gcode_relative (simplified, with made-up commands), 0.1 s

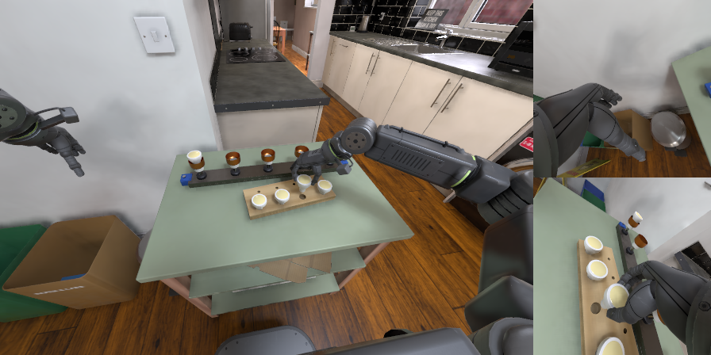R 500 -187 100, 1 0 -100, 57 82 1, 39, tips 13 13 105, 20 64 105, 5 65 105, -8 33 50, -18 33 45. L 527 380 222, 0 0 -100, -88 -48 0, 81, tips 13 10 103, 18 -89 104, 3 -90 105, -11 -90 102, -24 -88 86. Base. Head -9 44. Camera 134 -12 492, 70 -11 -70, -15 -99 0

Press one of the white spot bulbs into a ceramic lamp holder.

T1 G91 G1 X14.9 Y9.0 Z12.6 A0.0 B0.0 C0.0 S24.0
T1 M100 (little) -0.4 0.0 -1.1
